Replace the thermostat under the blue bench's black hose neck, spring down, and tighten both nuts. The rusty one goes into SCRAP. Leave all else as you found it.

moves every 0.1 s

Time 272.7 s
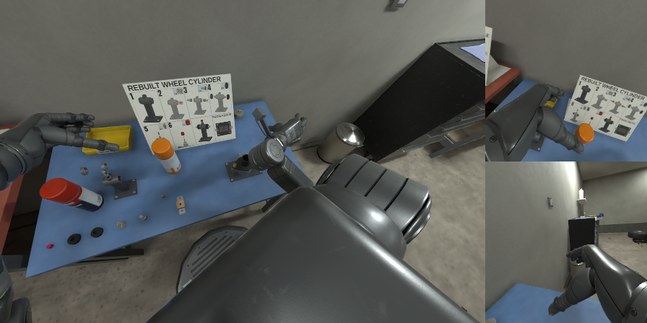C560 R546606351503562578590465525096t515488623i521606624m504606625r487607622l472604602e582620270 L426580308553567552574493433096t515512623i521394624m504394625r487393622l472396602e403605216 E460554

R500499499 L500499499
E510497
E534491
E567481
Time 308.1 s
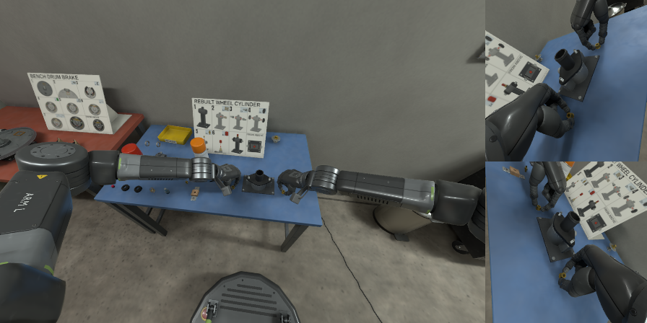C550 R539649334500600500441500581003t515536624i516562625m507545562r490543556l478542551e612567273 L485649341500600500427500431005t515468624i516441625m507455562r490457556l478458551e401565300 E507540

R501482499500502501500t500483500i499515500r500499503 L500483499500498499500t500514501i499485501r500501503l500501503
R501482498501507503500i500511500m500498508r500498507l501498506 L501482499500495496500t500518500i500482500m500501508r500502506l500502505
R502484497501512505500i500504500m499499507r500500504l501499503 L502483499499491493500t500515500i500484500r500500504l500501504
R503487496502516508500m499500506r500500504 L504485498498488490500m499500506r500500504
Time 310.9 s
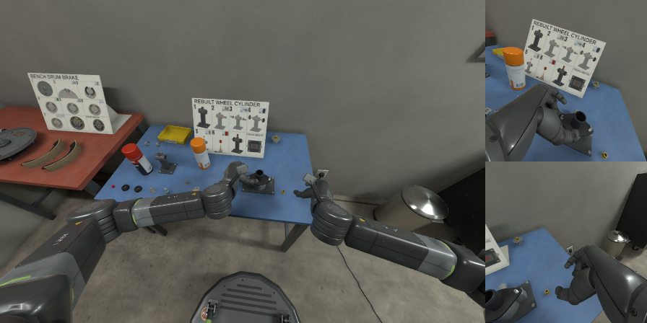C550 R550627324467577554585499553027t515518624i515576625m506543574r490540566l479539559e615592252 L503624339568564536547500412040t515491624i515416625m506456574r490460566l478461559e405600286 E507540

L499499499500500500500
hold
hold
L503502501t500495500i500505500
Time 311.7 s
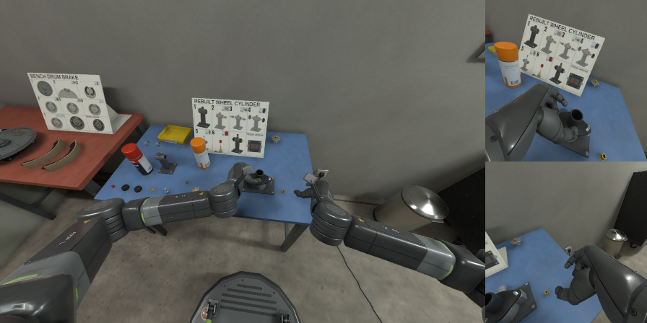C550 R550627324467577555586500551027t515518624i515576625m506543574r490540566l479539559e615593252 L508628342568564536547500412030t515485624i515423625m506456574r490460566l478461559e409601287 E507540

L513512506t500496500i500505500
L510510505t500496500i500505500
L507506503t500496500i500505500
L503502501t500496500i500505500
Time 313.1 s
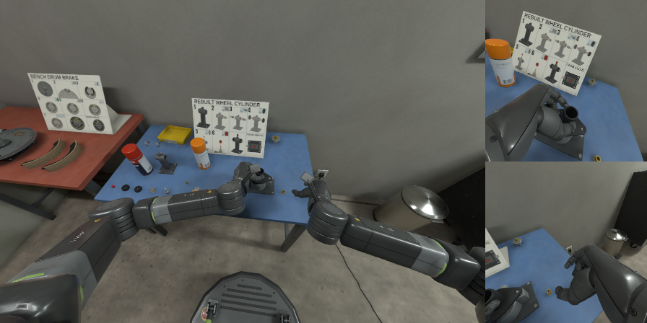C550 R547627325467577555586500551027t515518624i515576625m506543574r490540566l479539559e613594254 L511628344568564536547500412014t515474624i519435625m506456570r490460563l479461556e414602288 E507540

R463505514 L486470499i501527489m500500497r500500497l501499498e487484507
R456506517 L476464499m500500497r500500497l500500498e477480504
R454506518 L466460498t507472491m500500497l500500498e468477499
R453505518 L460456497t506472490m500500497r500499497l500500498e463473496
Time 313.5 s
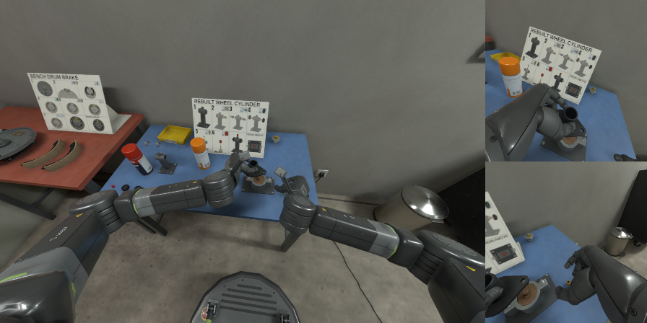C550 R534629331467577555586500551027t515518624i515576625m506543574r490540566l479539559e598601265 L505616343568564536547500412015t514475624i515435625m506456567r490460560l479460554e405595290 E507540

R456505517 L458455497e462470493
R465504514 L458455498t503472490m500499498l500499498e461467490
R477502509 L458456498e462466487
R489500504 L459456498m500499499r500499499l500499499e464466483
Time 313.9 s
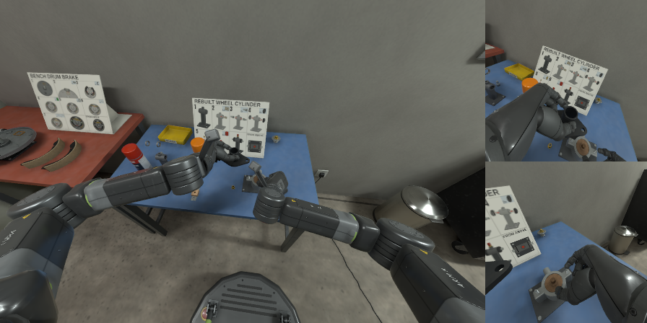C550 R518631338467577555586500551027t515518624i515576625m506543574r490540566l479539559e585604272 L488599343568564536547500412015t516475624i515435625m506455564r490459557l478459552e390582286 E507540

L459455497e465465480
L460455498e467464476
L461457497r499499499l500499500
L469465498
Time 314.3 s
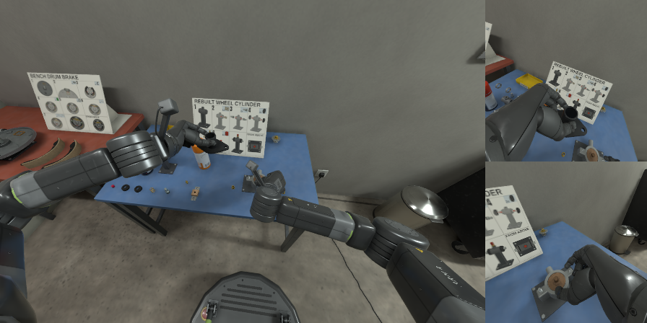C550 R516631339467577555586500551027t515518624i515576625m506543574r490540566l479539559e583604273 L469580342568564536547500412015t516475624i515435625m506455563r490458556l478459551e377568276 E507540

L480477498
L491488499
L497495500
hold
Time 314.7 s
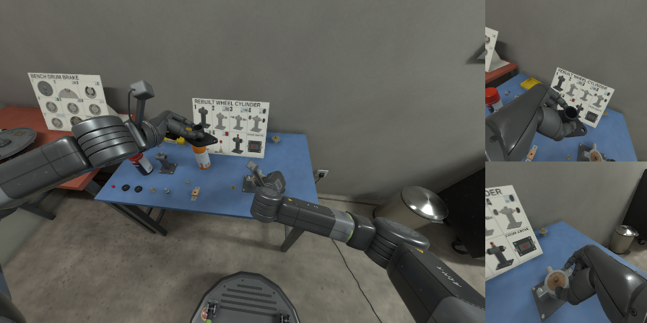C550 R516632339467577555586500551027t515518624i515576625m506543574r490540566l479539559e584604273 L464574342568564536547500412015t516475624i515435625m506455563r490458556l478458551e373564272 E507540

R500499499
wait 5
R500501501t500505500i500496500
R499503503
R497507505i500496500
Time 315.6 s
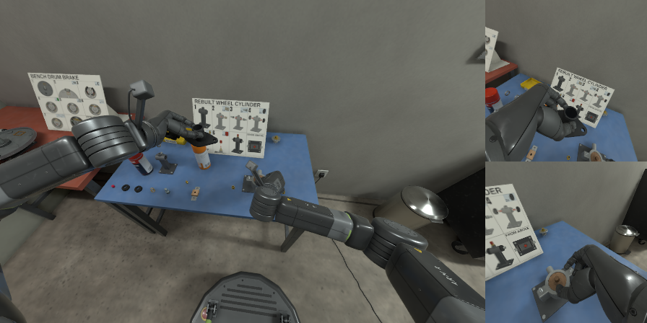C550 R516633340467577555586500551021t515522624i515572625m506543574r490540566l479539559e583604273 L464574342568564536547500412015t516475624i515435625m506455563r490458556l478458551e373564272 E507540

R496509506t500504500i500496500
R496511507i500496500
R497510507t500503500i500496500
R497508505t500504500i500496500 Lt502473491r500499500
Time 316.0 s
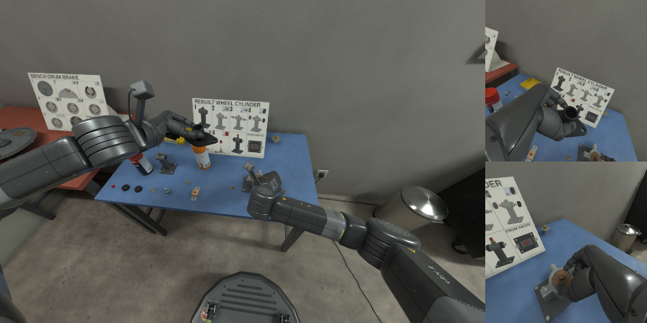C550 R514637343467577555586500551015t515526624i515568625m506543574r490540566l479539559e581605273 L464574342568564536547500412015t516475624i515435625m506455563r490457556l478458551e373564272 E507540

R498505503i500496500
Rt500504500i500495500
Rt500504500i500495500
Rt500504500i500495500
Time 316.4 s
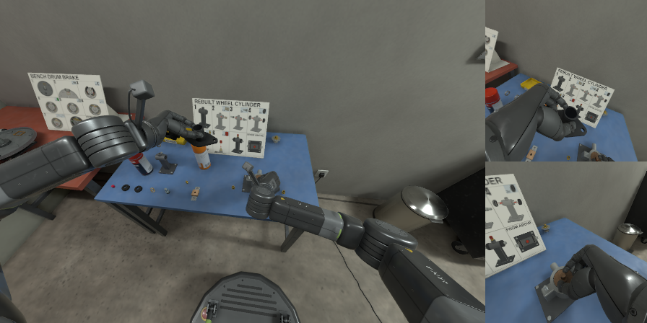C550 R513638343467577555586500551008t515531624i516563625m506543574r490540566l479539559e580606273 L464574342568564536547500412015t515475624i515435625m506455563r490457556l478458551e373564272 E507540

Rt500504500i500495500
Rt499504500i500495500
Rt499504500
Rt500504500i500500499
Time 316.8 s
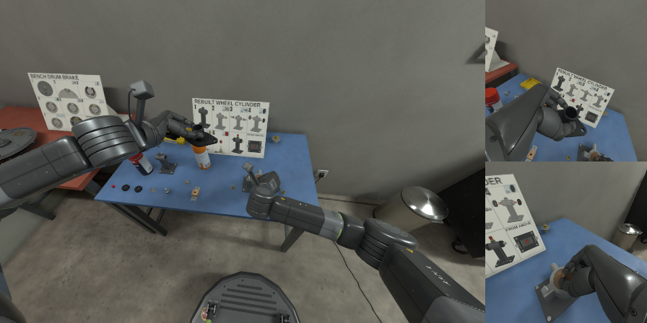C550 R514638343467577555586500551002t515534624i516559626m506543574r490540566l479539559e580606273 L464574342568564536547500412015t515475624i515435625m506455563r490457556l478458551e373564272 E507540

Rt500501500i500498499
Rt501507498i502490497m500500499r500500499l500500499
Rt502514495i503483494m500500497r500500497l500500497
Rt502519493i504478492
R500496499t502518493m500500497r500500497l501500497e501497504
R500492500m500500497r500500497
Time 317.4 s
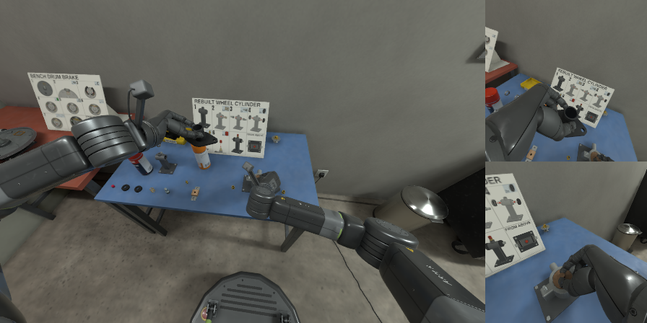C550 R514638343467577555586500551000t516536624i521557626m506544571r490540562l479539556e580605273 L464574342568564536547500412015t515475624i515435625m506455563r490457556l478458551e373564272 E507540

R500484500m500500497r500500497l501501498
R500476500t503518493m500500497r500500497l500500498 L501498498
R501468499500499500500t508518493i498481491m500500497r500500497l500500498
R501465496500498500500e504487509
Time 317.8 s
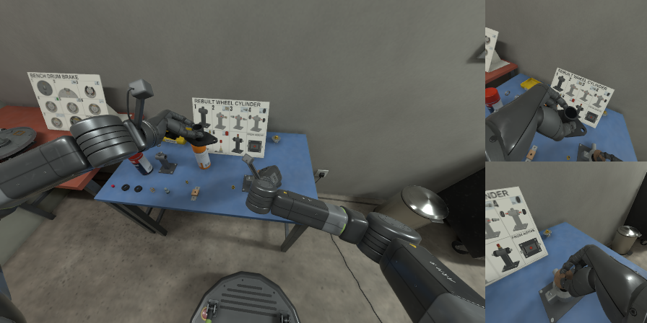C550 R513629343467577555585500552000t512537623i519557626m506544567r491540559l479540553e580603275 L464574342568564536547500412015t515475624i515435625m506455563r490457556l478458551e373564272 E507540

R501462491500495500500t509517494m500500497r500501498l500501498e508485508
R500457485500491500500e513484507
R499453478500487500500t506519493i503481492m500501498e516484505
R499450473500484500500t503520492i503482492m500501498r499501499l500501499e519481504
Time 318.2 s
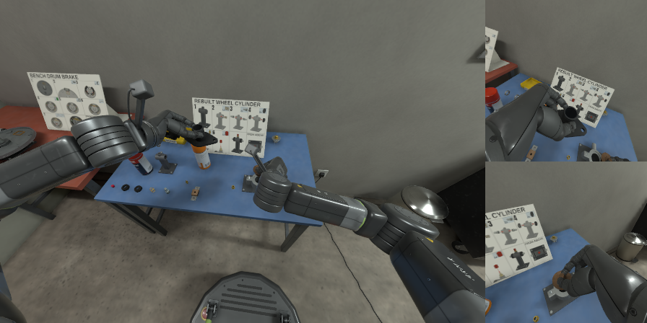C550 R513611336460577550578500563000t518535624i517556626m506544564r491541557l479541552e585597278 L464574342568564536547500412015t515475624i515435625m506455563r490457556l478458551e373564272 E507540

R498449471500483500500e518479504 L501498499
R498449470500482500500e517478505
R498457474500485500500t501520492r500502499e513482505
R499469482500489500500e509486504
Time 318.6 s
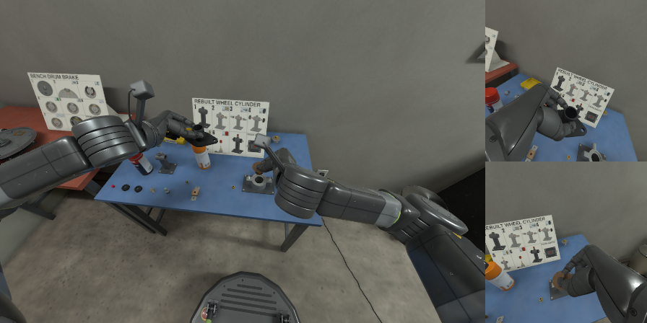C550 R511593325450577540562500579000t518536624i516557625m506545563r490542556l478542551e591589280 L464574342568564536547500412015t515475624i515435625m506455563r490457556l478458551e373564272 E507540

R499481490500493501500
R500491495
Rt501519493
hold
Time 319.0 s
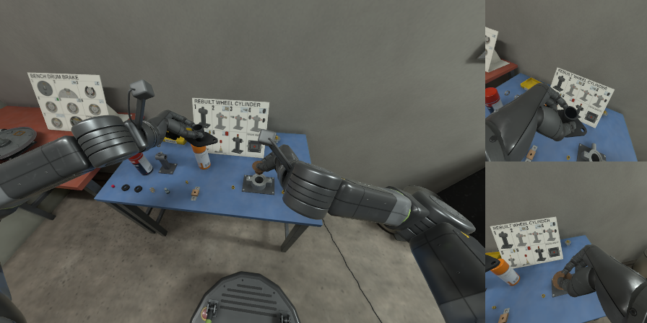C550 R511590323448576538558500581000t517536624i516557625m506545563r490543556l478542551e593587280 L464574342568564536547500412015t515475624i515435625m506455563r490457556l478458551e373564272 E507540

hold
hold
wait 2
Rt500519492
hold
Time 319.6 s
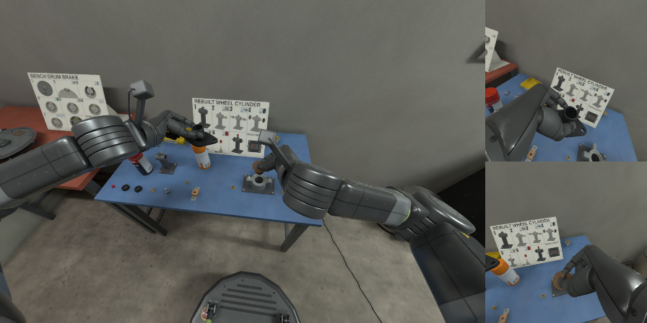C550 R511590324448576538558500581000t517536624i516557625m506545563r490543556l478542551e593587280 L464574342568564536547500412015t515475624i515435625m506455563r490457556l478458551e373564272 E507540

R501499499
hold
hold
B500502500
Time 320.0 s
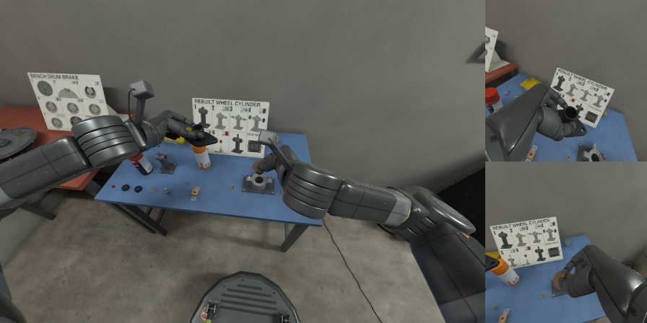C550 R511590324448576538558500581000t516536624i516557625m506545563r490543556l478542551e593587280 L464574342568564536547500412015t515475624i515435625m506455563r490457556l478458551e373564272 E507540

B501507500
B502514500
B502522500
B503530499
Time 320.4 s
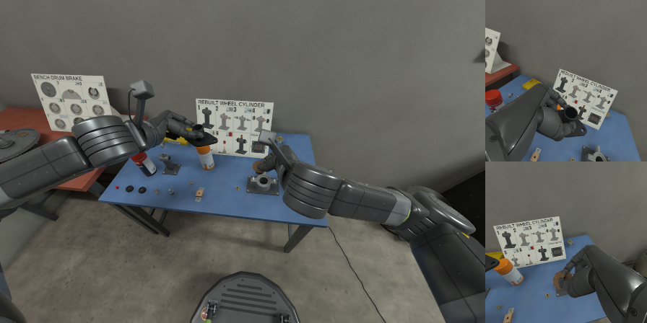C550 R511590324447576538558500581000t516536624i516557625m506545563r490543556l478542551e594587280 L464574342568564536547500412015t515475624i515435625m506455563r490457556l478458551e374564272 E507540

R498499499500500499500 B504537499
B504543499
B505548500
B505554499
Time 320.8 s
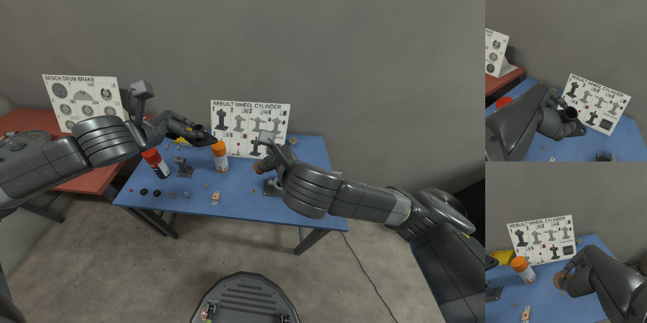C550 R511590324448577538558500581000t516536624i516557625m506545563r490543556l478542551e592587280 L464574342568564536547500412015t515475624i515435625m506455563r490457556l478458551e373564272 E507540

B506558499
B506563499
B507565499
B507567499
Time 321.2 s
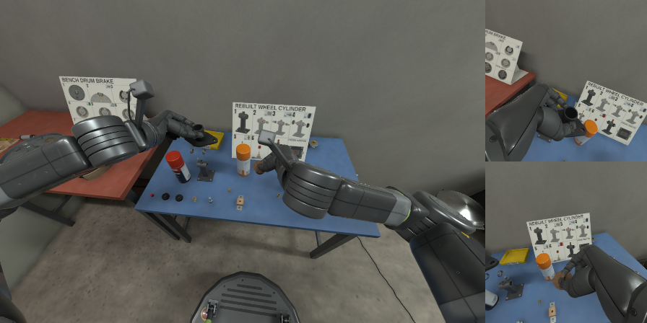C550 R511590324448577538558500581000t516536624i516557625m506545563r490543556l478542551e593587280 L464574342568564536547500412015t515475624i515435625m506455563r490457556l478458551e373564272 E507540

B507568499
B507568499
B507567499
B506565499
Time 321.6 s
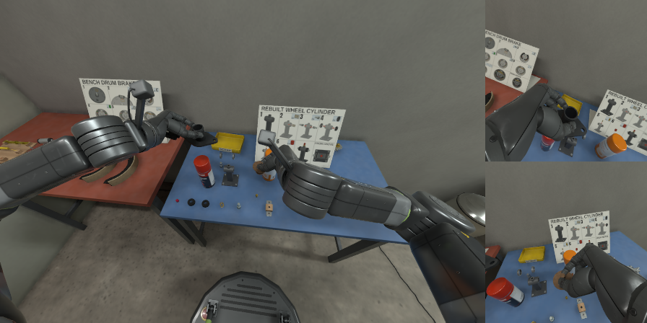C550 R511590324448577538558500581000t516536624i516557625m506545563r490543556l478542551e596587280 L464574342568564536547500412015t515475624i515435625m506455563r490457556l478458551e377564271 E507540

B506562499
B506560499
B506556499
B505551499
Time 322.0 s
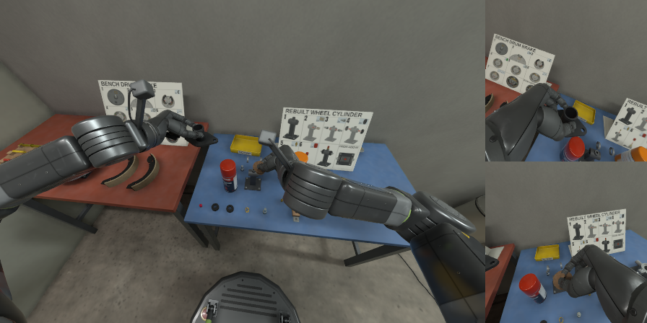C550 R511590324448577538558500581000t516536624i516557625m506545563r490543556l478542551e593587280 L464574342568564536547500412015t515475624i515435625m506455563r490457556l478458551e374564272 E507540

B505545499
Rt500519493 B504539500
B503533500
B502525500
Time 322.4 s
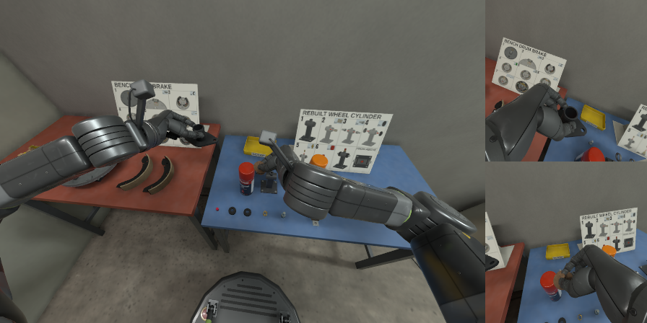C550 R512590323448577537558500581000t515536624i516557625m506545563r490543556l478542551e594587280 L464574342568564536547500412015t515475624i515435625m506455563r490457556l478458551e374564272 E507540

B502518499
Lt502472491 B501510499
hold
hold
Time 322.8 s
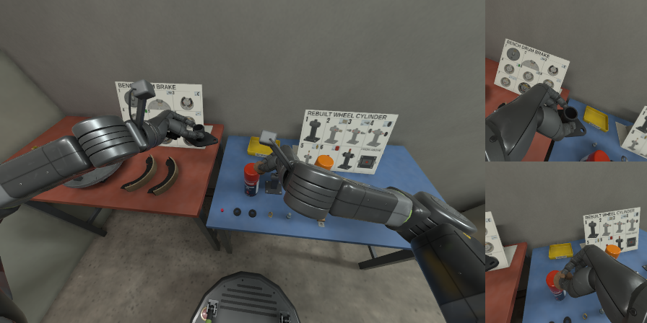C550 R512590323448577538558500581000t514536624i516557625m506545563r490543556l478542551e594587280 L464574342568564536547500412015t514475624i515435625m506455563r490457556l478458551e374564273 E507540

R502502505 B500500500
R502506513500498500500
R503514527500497500500
R507519538500496500500t503519493
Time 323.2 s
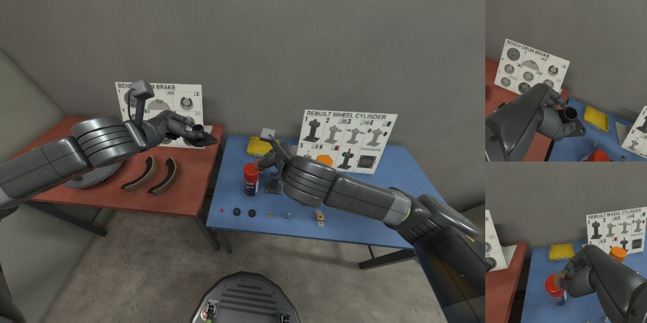C550 R512594331447577536556500583000t514536624i516557625m506545563r490543556l478542551e595587279 L464574342568564536547500412015t514475624i515435625m506455563r490457556l478458551e373564272 E507540

R509524547500495500500e510501492
R510526550501495501500e507500495
R510526552501495501500e502500498
R510527552501495500500e497501501
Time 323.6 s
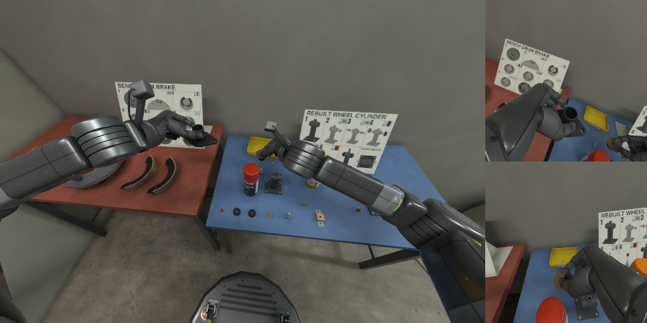C550 R516605352444577532550500587000t515536624i516557625m506545563r490543556l478542551e597588277 L464574342568564536547500412015t514475624i515435625m506455563r490457556l478458551e373564272 E507540

R510526552501495500500e493500505
R510527552500495500500e489500509
R509526553500494501500e484499512
R509526553501494501500e479497514
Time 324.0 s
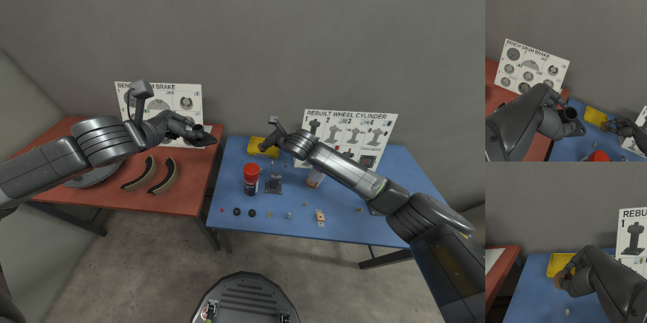C550 R519617372442577527543501590000t515536624i516557625m506545563r490543556l478542551e593587280 L464574342568564536547500412015t514475624i515435625m506455563r490457556l478458551e373564272 E507540

R509526552501495500500e474494517
R509526551501495500500e468492520
R507525544500496500500
R507525537501497500500
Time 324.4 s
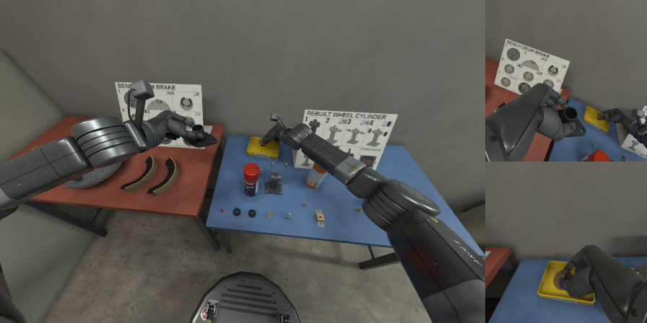C550 R522628392440577523537501593000t515536624i516557625m506545563r490543556l478542551e581585287 L464574342568564536547500412015t514475624i515435625m506455563r490457556l478458551e373564272 E507540

R505524524501498500500 Lt504472490
R503523513
R501522505
R500521500
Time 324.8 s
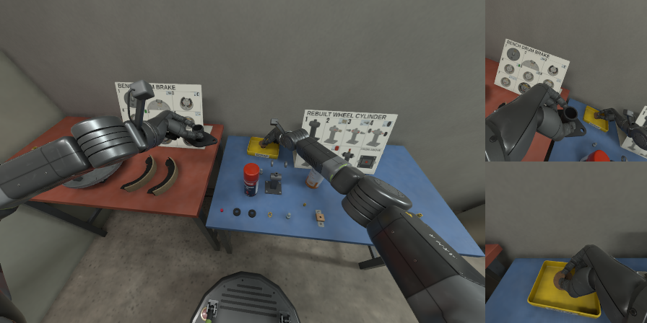C550 R523638397440577522535500594000t515536624i516557625m506545563r490543556l478542551e571585290 L464574342568564536547500412015t514475624i515435625m506455563r490457556l478458551e373564272 E507540

R501517499
R500510499
R501504499
Rt504520493
